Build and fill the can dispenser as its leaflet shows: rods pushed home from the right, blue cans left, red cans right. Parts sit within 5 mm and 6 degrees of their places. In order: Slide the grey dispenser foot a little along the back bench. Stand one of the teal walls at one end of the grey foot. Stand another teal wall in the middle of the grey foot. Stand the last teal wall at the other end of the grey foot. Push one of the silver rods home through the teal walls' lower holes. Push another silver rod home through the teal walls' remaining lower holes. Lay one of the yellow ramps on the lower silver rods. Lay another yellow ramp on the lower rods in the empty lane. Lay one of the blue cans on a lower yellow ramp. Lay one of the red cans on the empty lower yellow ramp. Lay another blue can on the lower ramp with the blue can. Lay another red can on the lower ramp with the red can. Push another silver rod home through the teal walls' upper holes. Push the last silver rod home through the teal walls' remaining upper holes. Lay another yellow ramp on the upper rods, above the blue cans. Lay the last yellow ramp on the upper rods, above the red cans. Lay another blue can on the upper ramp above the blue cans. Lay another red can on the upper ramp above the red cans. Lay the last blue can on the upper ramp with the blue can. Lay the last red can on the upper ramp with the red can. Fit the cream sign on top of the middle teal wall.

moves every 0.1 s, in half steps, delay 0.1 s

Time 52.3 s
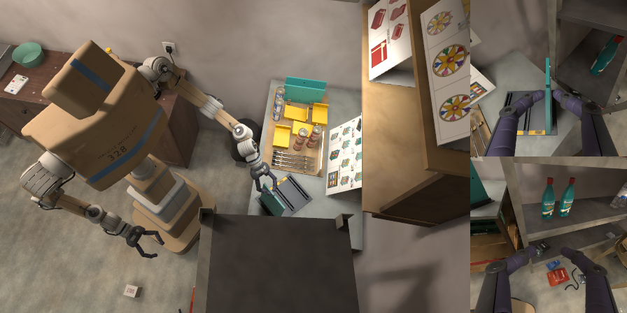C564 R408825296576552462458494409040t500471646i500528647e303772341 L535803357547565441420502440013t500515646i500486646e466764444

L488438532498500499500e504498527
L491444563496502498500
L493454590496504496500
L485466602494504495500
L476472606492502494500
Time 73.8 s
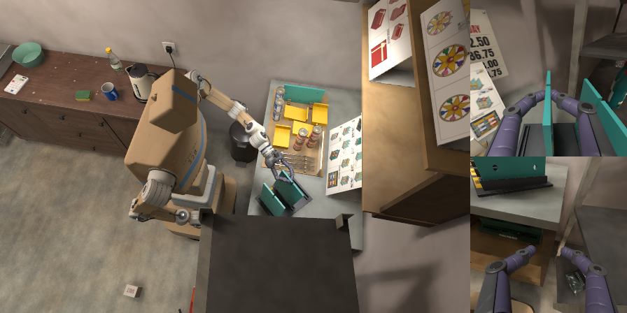C564 R496876333585552496499494400040t500471646i500528647e382823341 L556801370560522423421502439001t500509645i500491646e495811473

hold
hold
L497496501
hold
hold
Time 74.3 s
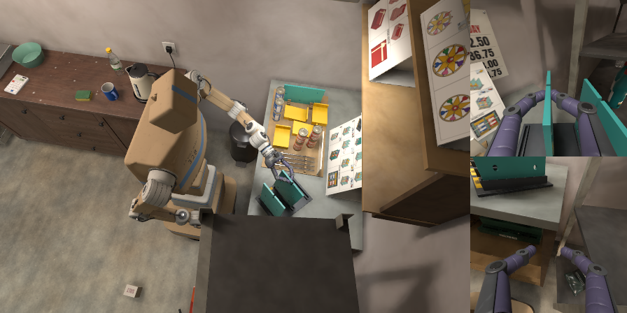C564 R496876333585552496499494400040t500471646i500528647e382823341 L556801370560522423421502439001t500509645i500491646e495811472

L500498500
L501498498499500497500
L500502500
L496508504
L494508508
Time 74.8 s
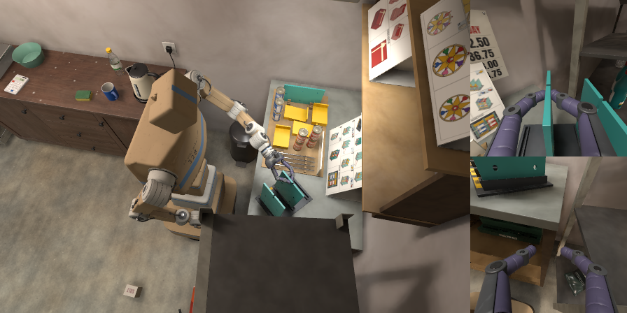C564 R496876333585552496499494400040t500471646i500528647e382823341 L557802369560522423421503439001t500509645i500491646e495811472

L493506510
L493502514
L492500516
L492498516
L491496518
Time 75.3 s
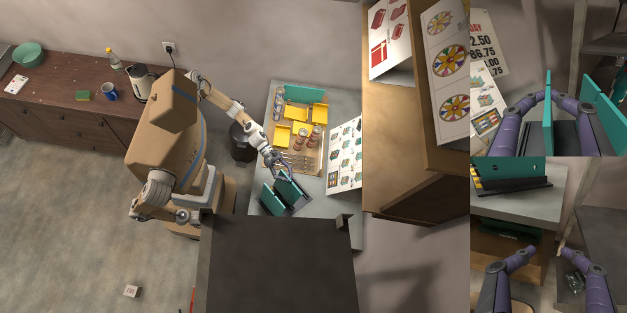C564 R496876333585552496499494400040t500471646i500528647e382823341 L555803372560522423421503439001t500509645i500491646e493813475

L493496519
L494496517
L492496516
L492498516
hold
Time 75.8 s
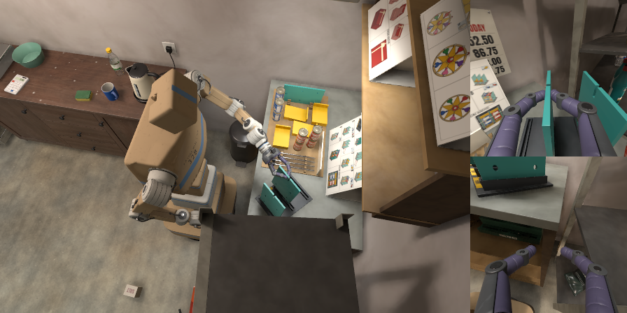C564 R496876333585552496499494400040t500471646i500528647e382823341 L554803376560522423421503439001t500509645i500491646e492814479

L498500499
L506500483
L512500472
L518500464
L522500464
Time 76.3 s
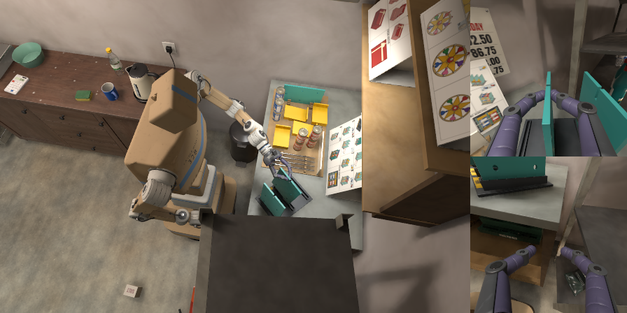C564 R496876333585552496499494400040t500471646i500528647e382823341 L555804373560522423421502439001t500509645i500491646e492814477

L520498470
L516500477e513486479
L504506491496500498500
L496510504495500497500
L494506508495500497500
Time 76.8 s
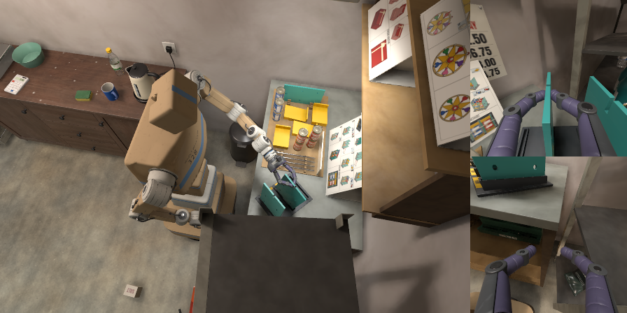C564 R496876332585552496499494400040t500471646i500528647e382823341 L560806367560520422421502439001t500509645i500491646e495811470

L497500505
hold
hold
L494504508497500496500
L487510516492500494500
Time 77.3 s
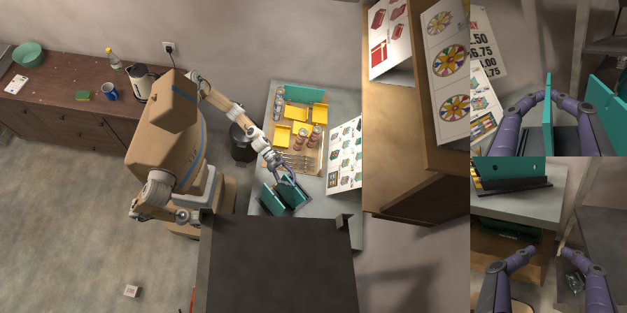C564 R496876333585552496499494400040t500471646i500528647e382823341 L559807367560518422421502439001t500509645i500491646e493812471

L483512521490500493500
L486512520492500494500
L491508513
L495502506
hold
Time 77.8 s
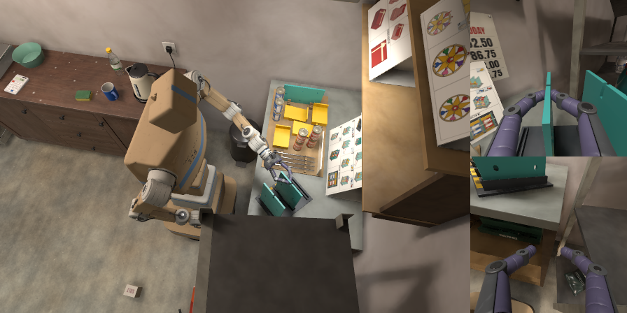C564 R496876333585552496499494400040t500471646i500528647e382823341 L556809372561511421421502439001t500508645i500491646e489817476

L497498501
hold
hold
Lt500479487i500530482
Lt500492496i500511495
Lt500501500i500499500
Lt500503500i500497500
Lt500503500i500497500
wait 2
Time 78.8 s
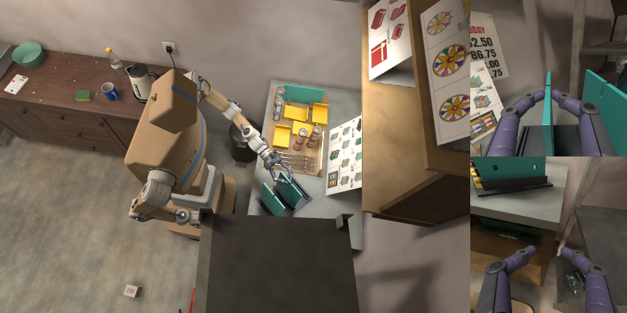C564 R496876333585552496499494400040t500471646i500528647e382823341 L556809372561511421421502439008t500512645i500487646e489817476

R497498501 Lt500502500i500499500
Li500499500
Lt500502501
Li500499501
L496490503
L496484504i500499500
L496480504
L496478507
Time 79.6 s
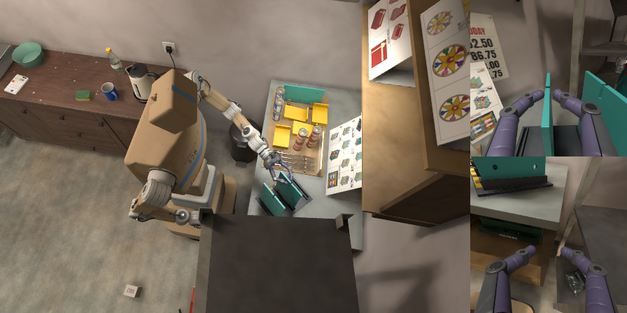C564 R496876333585552496499494400040t500471646i500528647e382823341 L556808372561511421421502439013t500515646i500485647e489817476

L492468512
L488460514
L486460515e511490514
L488466514
L493480510
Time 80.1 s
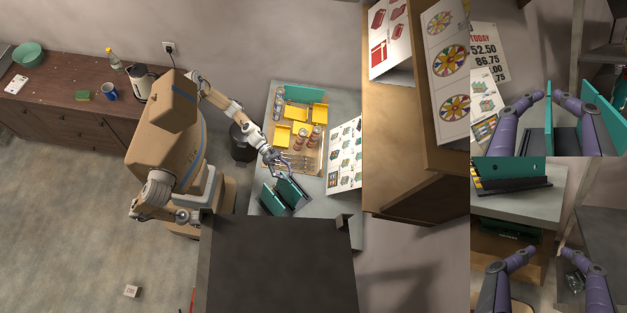C564 R496876333585552496499494400040t500471646i500528647e382823341 L554800374561511421421502439013t500515646i500485646e491815479

hold
L497496501
hold
L500496504t500502500i500498500
L513490518502494496500
L531484536506488492500
